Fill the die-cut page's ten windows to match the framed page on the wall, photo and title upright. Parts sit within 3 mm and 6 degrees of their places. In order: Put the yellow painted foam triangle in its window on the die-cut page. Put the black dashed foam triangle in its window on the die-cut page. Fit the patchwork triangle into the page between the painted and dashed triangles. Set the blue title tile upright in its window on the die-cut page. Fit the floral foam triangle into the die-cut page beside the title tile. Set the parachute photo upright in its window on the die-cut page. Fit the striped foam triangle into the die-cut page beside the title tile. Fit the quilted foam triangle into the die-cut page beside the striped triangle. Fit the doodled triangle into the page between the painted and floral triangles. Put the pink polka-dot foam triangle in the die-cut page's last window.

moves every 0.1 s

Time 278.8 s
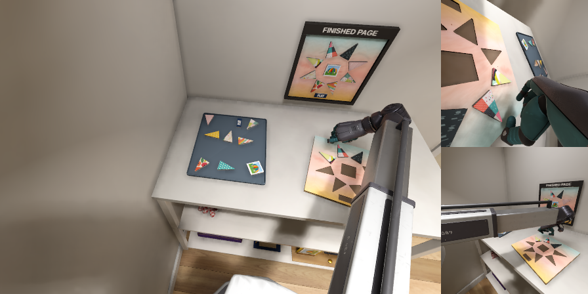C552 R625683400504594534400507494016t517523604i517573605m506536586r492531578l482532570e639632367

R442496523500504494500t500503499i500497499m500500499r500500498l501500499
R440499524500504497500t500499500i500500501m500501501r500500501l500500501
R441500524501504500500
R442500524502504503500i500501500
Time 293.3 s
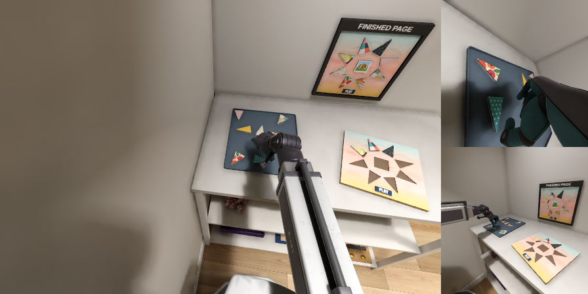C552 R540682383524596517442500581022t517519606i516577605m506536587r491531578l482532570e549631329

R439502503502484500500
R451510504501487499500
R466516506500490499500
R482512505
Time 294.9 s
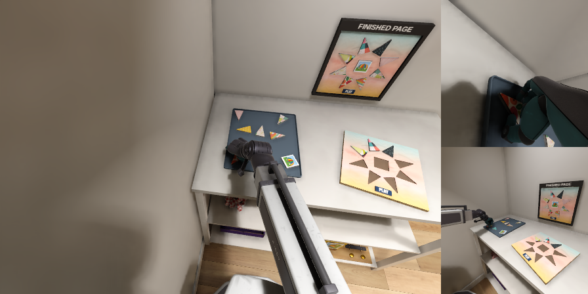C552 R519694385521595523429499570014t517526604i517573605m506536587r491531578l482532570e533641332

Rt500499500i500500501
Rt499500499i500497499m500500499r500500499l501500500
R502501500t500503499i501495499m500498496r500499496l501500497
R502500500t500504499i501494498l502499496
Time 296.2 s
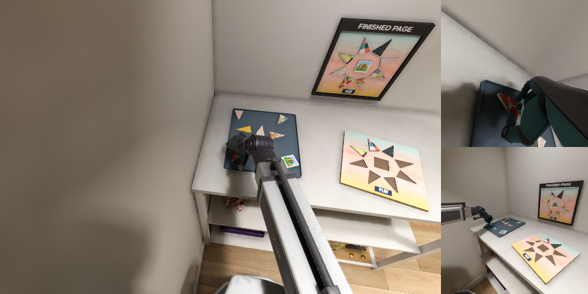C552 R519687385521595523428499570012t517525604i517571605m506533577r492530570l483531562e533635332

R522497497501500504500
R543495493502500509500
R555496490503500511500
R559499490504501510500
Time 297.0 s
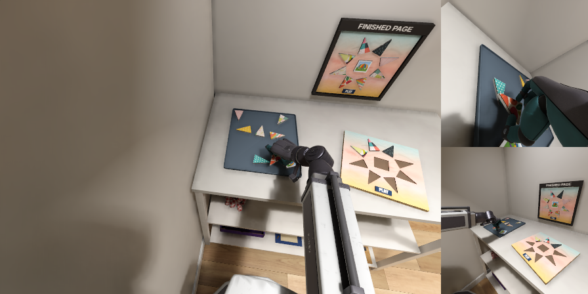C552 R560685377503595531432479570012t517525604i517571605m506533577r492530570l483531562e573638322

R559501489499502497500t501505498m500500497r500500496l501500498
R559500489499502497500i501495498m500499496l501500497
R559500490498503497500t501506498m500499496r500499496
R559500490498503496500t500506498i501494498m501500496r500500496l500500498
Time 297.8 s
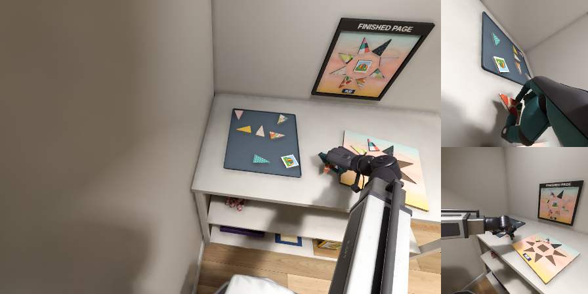C552 R611685367513595529435486575011t517525604i518570605m507533571r492529565l483531557e611637315

R559500490496503495500
R559501491495503495500
R558501491495503496500
R556501491496503496500
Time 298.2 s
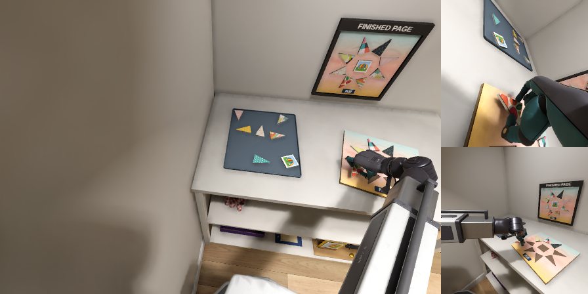C552 R634685363519595524437493577011t517525604i518570605m507533570r492529565l483531557e630635314

R548506492496502497500
R535510494497502498500
R519507497
Ri500496499
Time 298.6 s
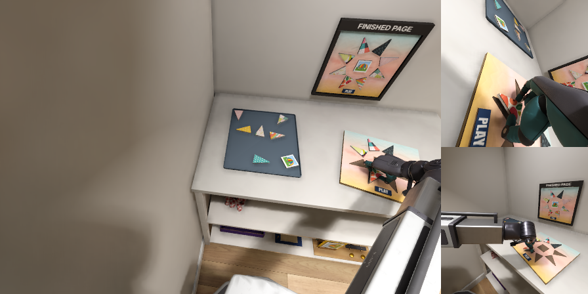C552 R653688359523596519439499580011t517525604i518570605m507533570r492529565l483531557e642637314

Rt500505498i500497499
Rt500503499i500498500m499500502r499500500l501500502
Rm499500504r499500502l501500504
Rm499500506r500500503l501500505
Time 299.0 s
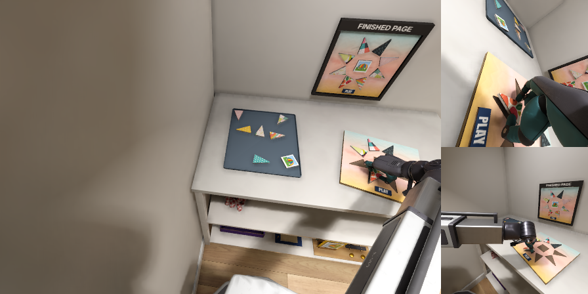C552 R653688359523595519440499580012t517525604i517571606m507533572r492529566l483530558e642637314

R500501501r500500503l501501505
hold
R500500501
Rm500501502
hold
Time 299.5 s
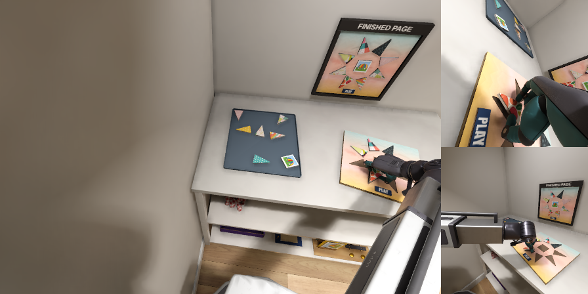C552 R653688359523595519440499580012t517525604i517571606m506533577r492529570l483531562e642637314

hold
R500504501500499501500
R499508501
R500508501
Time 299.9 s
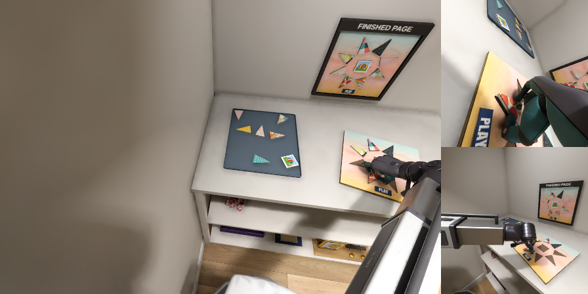C552 R652690359522596519439499579012t517525604i517571606m506534578r492529570l483531562e642638315

R500505500t500502499i500498499r499500500
R500503500t500501500i500499500r499500500
Rt500499500i500501500r500500499l500500499
Rr500500499l500500499
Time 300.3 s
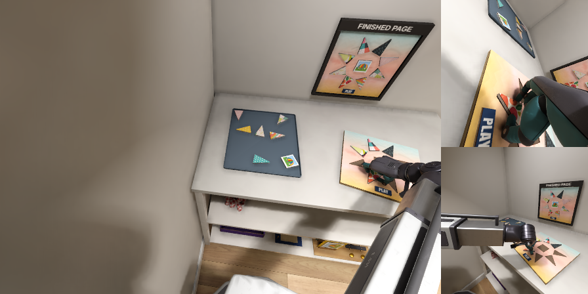C552 R652692359522596519439499579013t517525605i517572606m506534578r492529570l483531562e642640315

Rt500499500i500501500l501500500
Rt500498500i500502500l500500501
Rt500497501i500503500m500501503r500500503l500500502
Rm500501505r500501503l499501504
Rt499498500m500502506r500502504l500501504
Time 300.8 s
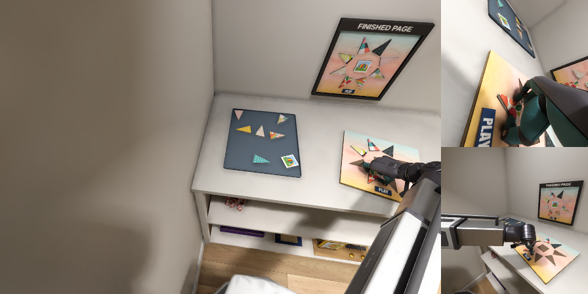C552 R652691359522596519439499579018t517522605i517575606m506535581r492530572l482531563e642640315

Rm500501505r500501503l500501504
R500500500m500501504r500501503
R499500496i500499499r500501503l500501502
R499500492l500501502
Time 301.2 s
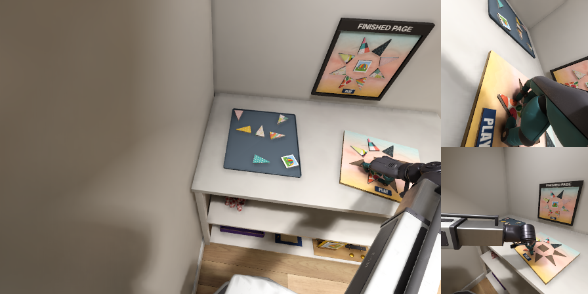C552 R652691359522596519439499579019t517521605i517575606m506536586r492531576l482532567e642640314

R501500493r500500502l500500504
R503500497
R504500500l500500501
R505500500l500500501
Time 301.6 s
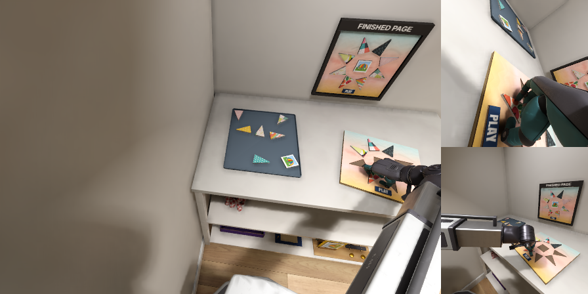C552 R653691357522596519439499579019t517521605i517574605m506536586r492531578l482532570e642639312

hold
hold
R499498500
R499493501i499500500
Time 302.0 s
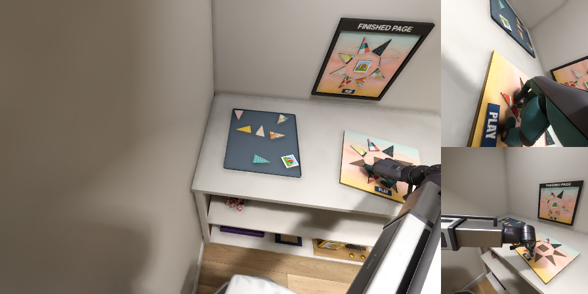C552 R653691357522596519439499579019t517521605i517574605m506536586r492531578l482532571e643639312

R504481501
R509473500
R507482500
hold
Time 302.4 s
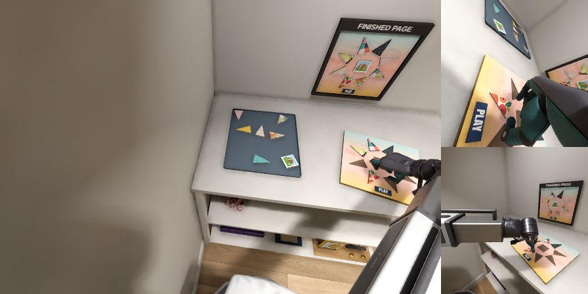C552 R655683357522596519439499579019t517521605i517575605m506536586r492531578l482532571e645632312

hold
R500500500
hold
Rt501498503i500504505m500502504
Rt502491511i499513512m499513520
Rt501480516i504523514m498539534
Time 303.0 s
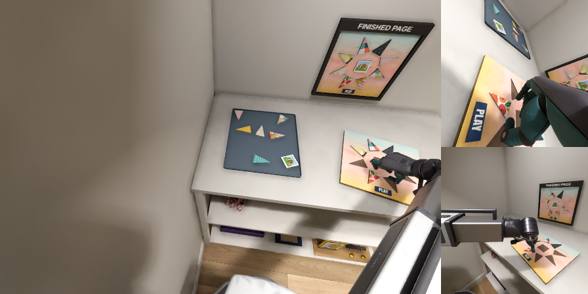C552 R655682357522596519439499579022t517520606i516577608m506537589r492531578l482532571e645632312

Rt498474513i506522509m500560531
Rt498478506i506515502m501549517
Ri504504500m501534503
Rt499494500i502503499m501516499
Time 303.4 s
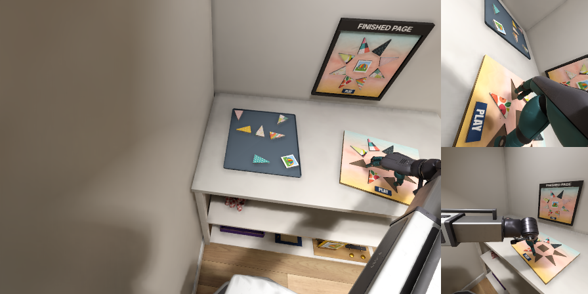C552 R655682357522596519439499579092t516492622i522602619m506597623r492531578l482532571e645632312

hold
R498499501t499503500i501501500m500497500
R484492505501502502500t499507500i500496501m500491500
R467486510503504504500t500510500i500493502m500488500
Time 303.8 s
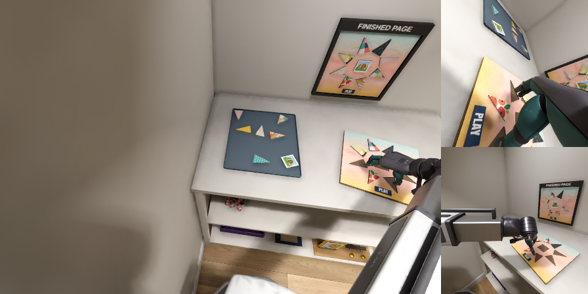C552 R652681358521596519440497580093t515494622i524602619m506600623r492531578l482532571e642631312

R452489513506505505500t500511500i500491503m500489500
R443496515508506505500t500508500i500492502m500495500
R440500516507507505500i500491502m500495500
R440500516505508506500t500504500
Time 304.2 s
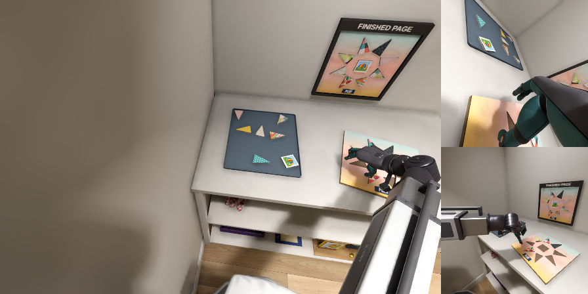C552 R632678363517595526447487584073t515504622i524593622m506591623r492531578l482532571e621631312

R440500516503508507500t500501500i500495501m500499500
R441500517502507506500t500506501i500495501m500497500r500499497l501500498
R441501518500507506500t500501500i501500500m500499500r499500500l501500500
R441501518497508507500i500499500r499500500
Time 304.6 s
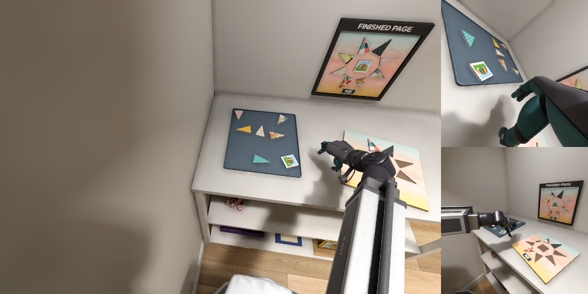C552 R602678372511596527460479589063t515508622i524586623m506587623r492531577l482532569e597632314

R442500516490508508500t500504500i500498500m500497500r500500498l500500499
R444501514484507509500t500499500i500501500m500501500r500500499l500500501
R455509511484506507500t500499500r501500500
R469517508487505505500r500500501
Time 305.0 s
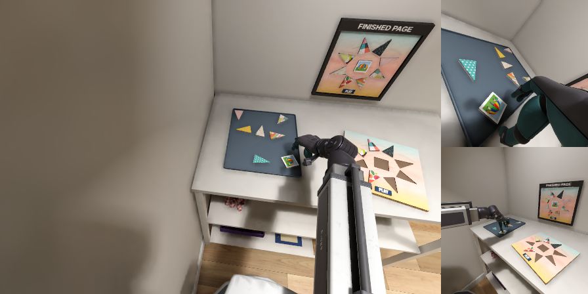C552 R579679377503599510471492595063t515509622i524586623m506586623r491531577l482532570e579630325

R485513504492502503500i500501500
hold
R502500500500500501500
hold
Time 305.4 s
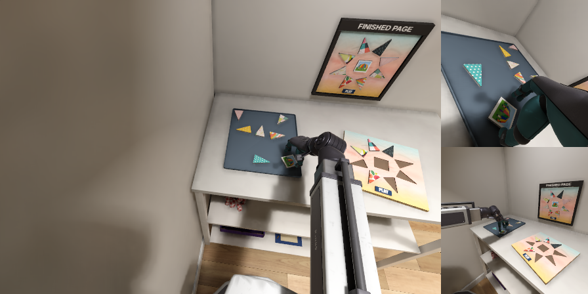C552 R573683378500600500474500597066t515507622i524588623m506588623r492531578l482532571e577631329

R501501500
R500507500500501500500
R500512500501501500500
R500513500501501500500
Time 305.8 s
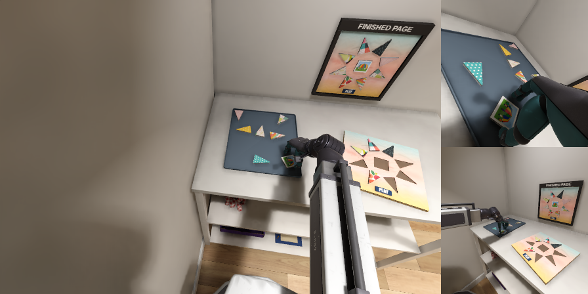C552 R573686378500600500475500597066t515507622i524588623m506588623r492531578l482532571e576633329

R501511500
R501509500
R501507500
R501504500
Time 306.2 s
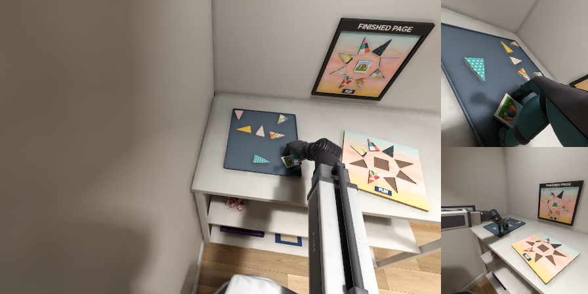C552 R573690378500600501476499597066t515507622i524588623m506588623r492531578l482532571e576636328

Rt500503500m500497500
Rt500504500i500498500m500495500
hold
Rt500504500i500497500m500495500
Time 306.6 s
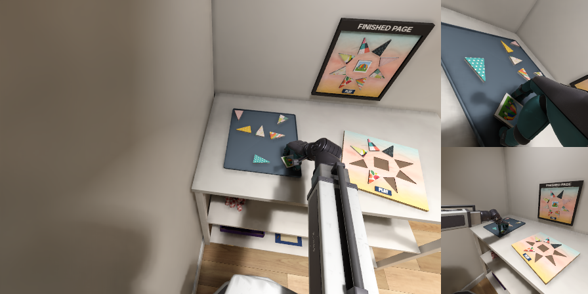C551 R578687382500600500476500597063t515508622i524586623m506585623r492531578l482532571e581634333

Rt500504500i500497500m500495500
Ri500496500m500495500
Rt500505500m500495500
Ri500497500m500495500
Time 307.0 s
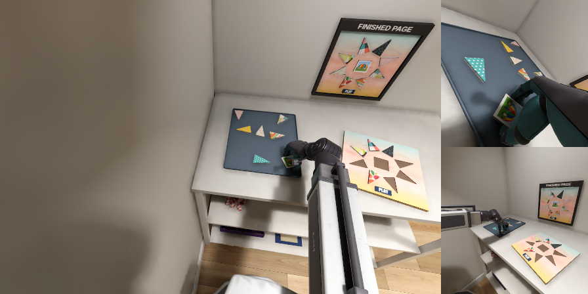C551 R578687382500600500476500597056t515510622i524582623m506581623r492531578l482532571e581634333

Rt500504500i500497500m500495500
Rt500504500i500497500m500495500
Rt500499500i500497500m500500499
Rt500503500i500501500m500498500
Rt500508499i500498500m500496499r500499497l501500498
Rr500499496l502499496
R500503501m500495499r500499496
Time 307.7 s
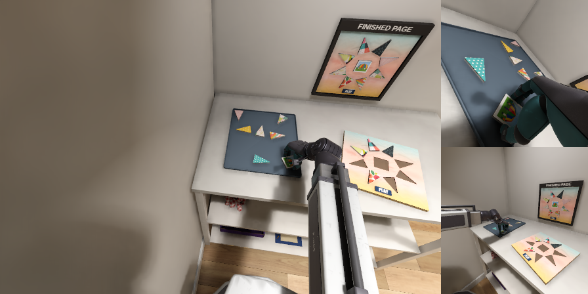C551 R578687382500600500476500597053t515512622i524581623m506580623r492531577l482532569e581634333

R500501501i499497500r500499496l502499496
R501498501r500499496l501499496
R501496500
R501490500r500499496l501500498
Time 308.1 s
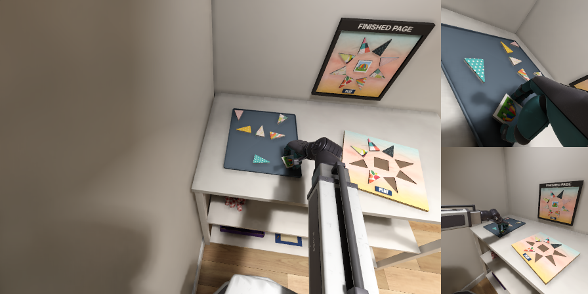C552 R573689378500600500476500597052t515513622i523581623m506580623r492529572l483530563e576636328

R501482500r500499496l501501498
R501483500
R501491500
Rr500500497l500500499
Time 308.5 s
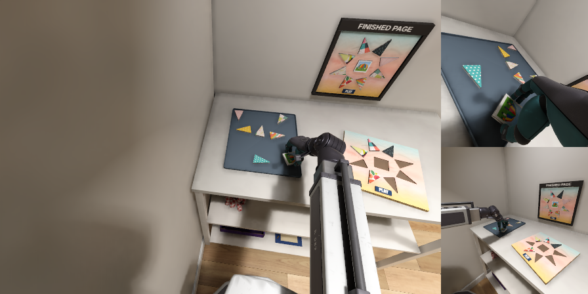C552 R573683378500600501476499597052t515513622i523581623m506580623r492529570l483531561e576631328

hold
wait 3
R502501500
hold
hold
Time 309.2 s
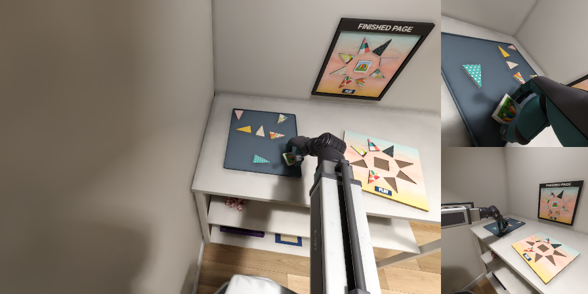C552 R573683378500600501476499597052t515513622i523581623m506580623r492529568l483530560e576631328

hold
B504501500
B515505500
B530510500
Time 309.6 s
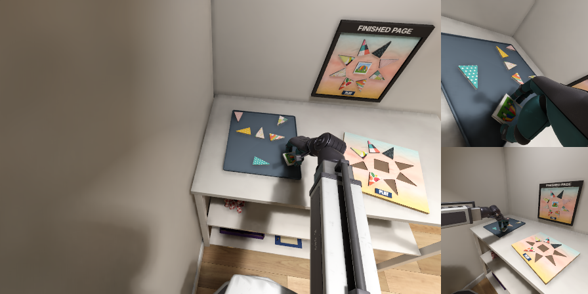C551 R574683381500600501476499597052t515513622i523581623m506580623r492529568l483530560e576631330

B542514500
B547516500
B544515500
B535512501
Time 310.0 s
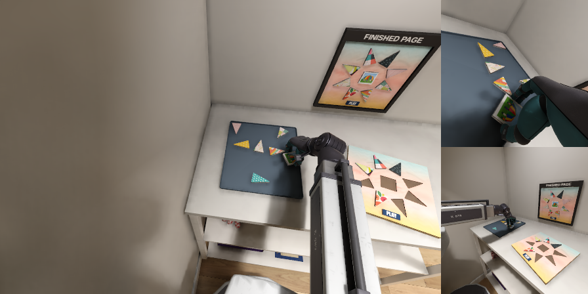C552 R579680382500600500475500597052t515513622i523581623m506580623r492529568l483530560e582628329

B522508501
hold
hold
hold
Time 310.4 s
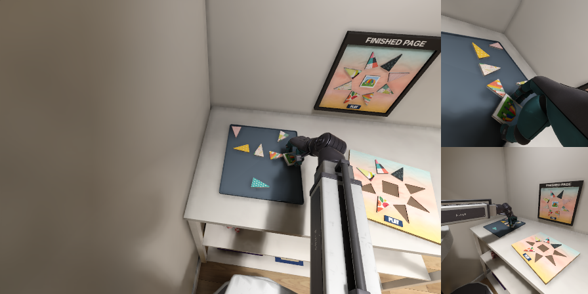C552 R574684380500600501475499597052t515513622i523581623m506580623r492529568l483530560e578632330

hold
hold
R511486497504497499500
R523473492508493498500
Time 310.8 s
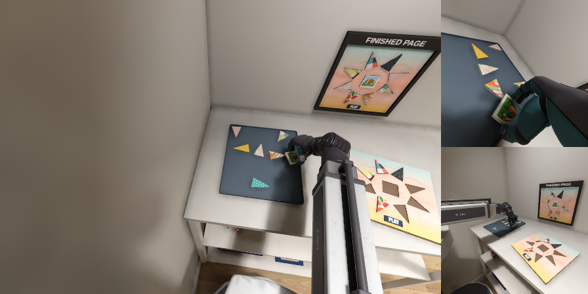C552 R576682380501600503473497596052t515513622i523581623m506580623r492529568l483530560e579631329

R537480487512489496500
R548493484514486493500
R555499482513485491500t499506499i501497500r500501498
R556500482510485490500
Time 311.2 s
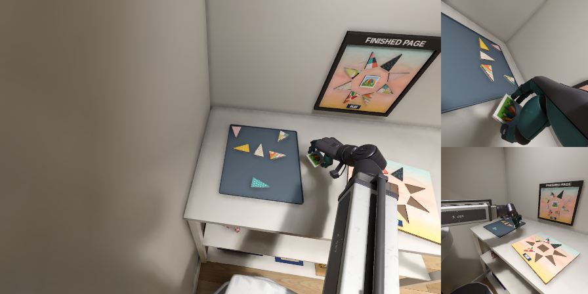C552 R598677373509596525451482585052t515513622i524581623m506580623r492529568l483531560e595630318

R556501482504484491500
R556501482499484491500
R556500482497485492500
R555500482495485492500
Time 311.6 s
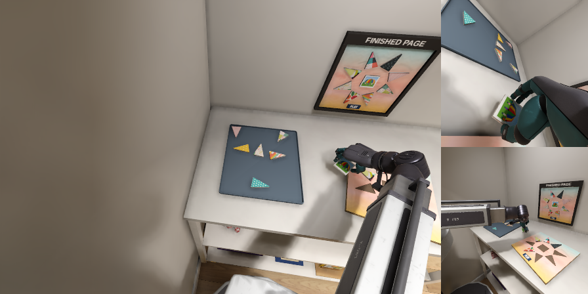C552 R623677365514595528431489571052t515513622i524580623m506580623r492530567l483531560e618630315

R555500482494485492500
R556501482493485494500
R556501483488485499500
R555501484483485503500
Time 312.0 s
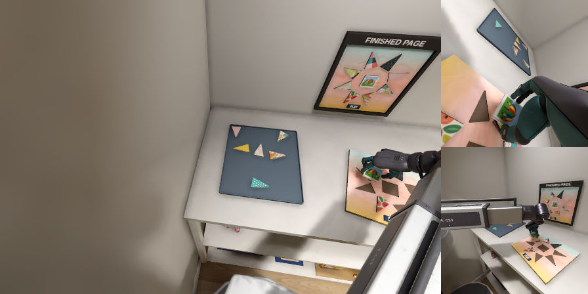C552 R647677356513597519415501553052t515513622i524580623m506580623r492530567l483531560e643627318

R553503484482485506500
R547508486483486508500
R532519490488490507500
R517528495493495504500
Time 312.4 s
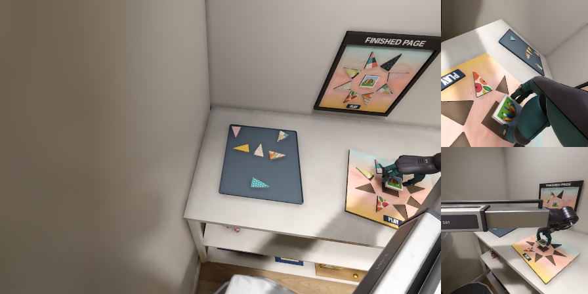C552 R663683350501600501407501537052t515513622i524580623m506580623r492530567l483531560e669630327

R507519499496498501500t501506499i499497500
R501506500
hold
R500500501
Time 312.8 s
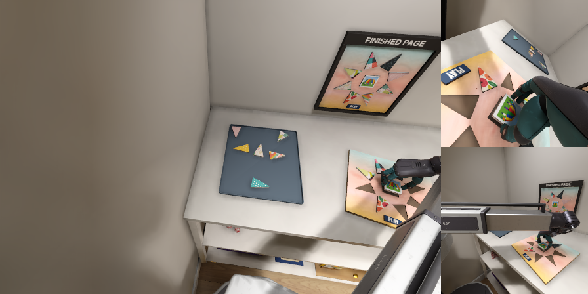C552 R664686350501600499407501536052t516513622i524581623m506580623r492530567l483531560e671634329

hold
hold
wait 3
R498503499
R497506498499500499500
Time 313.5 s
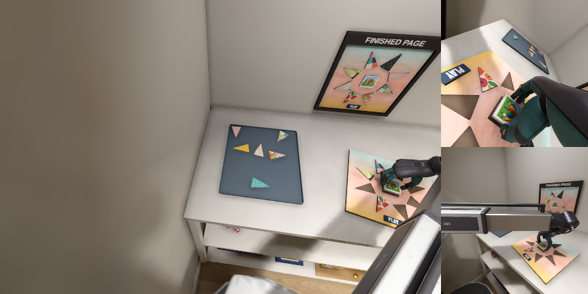C552 R663687349501600499407502536052t516513622i524581623m506580623r492530567l483531560e670635329

R498506499
R499504500t500505500m500496500
R500503500t500502500i500499500m500499500
Rt500499500i500501500m500501500r500500501
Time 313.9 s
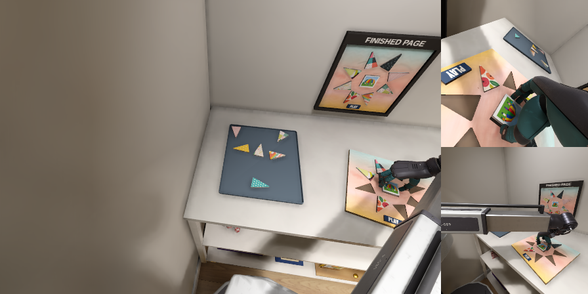C552 R663689349502600498407503536053t515512622i524581623m506580623r492530567l483531560e669636329

Rr500500501
Rt500499500i500501500m500501500r500500499
Rt500499500i500501500m500501500r500500499
Rt500497500i500503500m500503500
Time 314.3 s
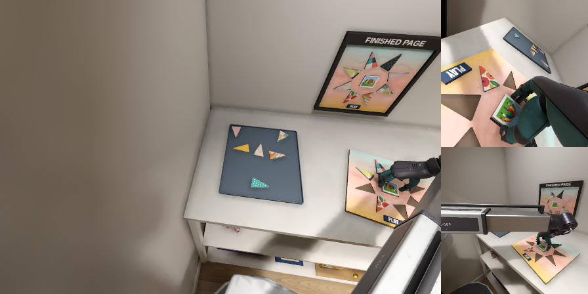C552 R663689349502600498407503536056t515511622i524582623m506582623r492529568l483530560e670636329

Rt500496500i500505500m500506500r500500503l500500502
Rr499501504l499501505
Rr499502505
Ri500501500r499502505
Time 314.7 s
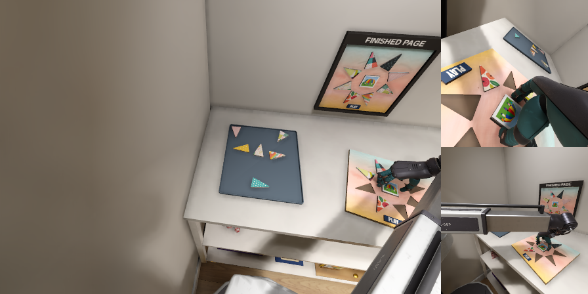C552 R663689349502600498407503536065t515507622i524587623m506587623r492531573l482531564e670636329

R501500496l500501502
R502500492r500500504l500501506
R503500494r500500503
R503500498
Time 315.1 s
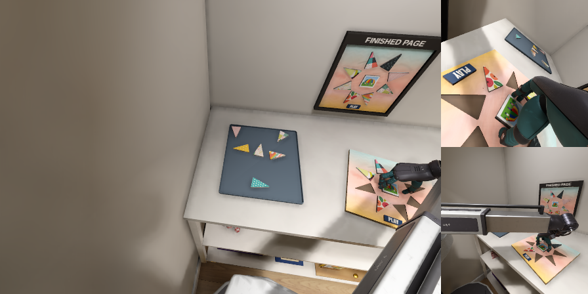C552 R664689347502600498407503536065t515507622i524587623m506587623r491531577l482532569e670636327

R503500501r500500501
R503499501
R503499501
R503500500
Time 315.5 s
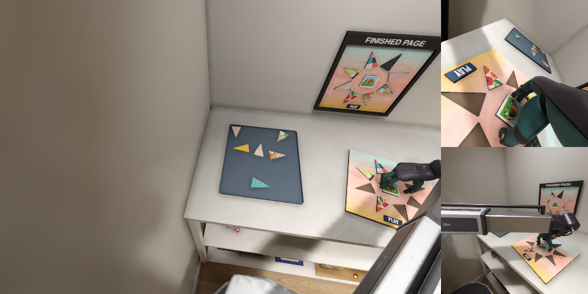C552 R665689347502600498407503536065t515507622i524587623m506587623r491531578l482532570e671636327

hold
R501500500
R499497500
R498494500
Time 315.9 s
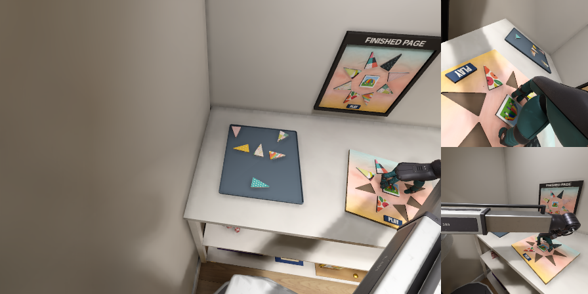C552 R665688347502600498407503536066t515507622i524588623m506587623r491531578l482532570e671636327

R498490501
R499487501
R500491500
hold
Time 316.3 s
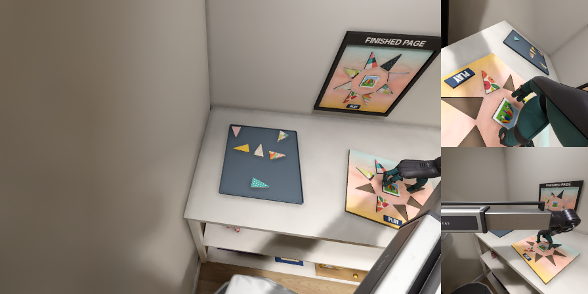C552 R665684347502600498407503536066t515507622i524587623m506587623r491531578l482532570e671632327

hold
R500500501
hold
Rt500499500i499503500m500496499
Rt499493500i496508498m499485497
Rt500487500i494513497m498465484
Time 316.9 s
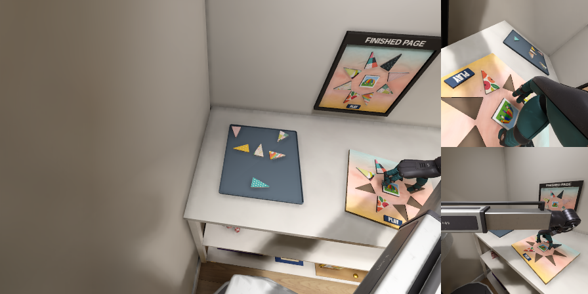C552 R665684347502600498407503536067t515503622i522592622m506578621r491531578l482532570e671632327

Rt500485500i494513496m499458474
Ri495509497m501468474
hold
Rm501494492
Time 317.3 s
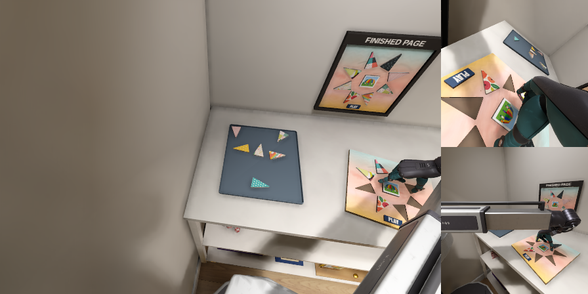C552 R665684347502600498407503536066t515491622i516603619m506540594r491531578l482532570e671632327

Rm501496493
R497500501501501499500t500501500i500499501m500497493
R481501508506506495500t500505500i500495502m500498495
R463501515512511491500t500508499i500492502
